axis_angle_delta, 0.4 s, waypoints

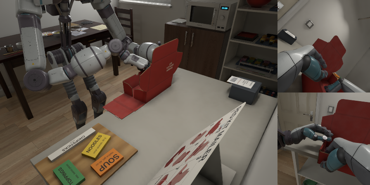R 598 119 27, 15 39 -91, 99 1 17, 0, tips 22 49 153, 30 67 154, 6 67 153. L 683 131 103, 5 -99 -12, -96 -2 -27, 10, tips 21 -43 153, 30 -73 154, 5 -73 154. Base. Camera 1247 -659 565, -57 61 -54, 74 67 -2

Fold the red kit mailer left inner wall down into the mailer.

right position: 0.0 0.0 -0.1; rotation: 0.78 0.56 0.27 0.2; thumb: 0.3 2.7 -1.1; index: -0.1 -1.8 -0.8; middle: 0.1 -0.6 -0.2
left position: -0.2 -0.2 0.1; rotation: 0.68 -0.34 -0.65 0.1; thumb: 0.0 0.0 0.1; index: 0.0 -0.1 0.0
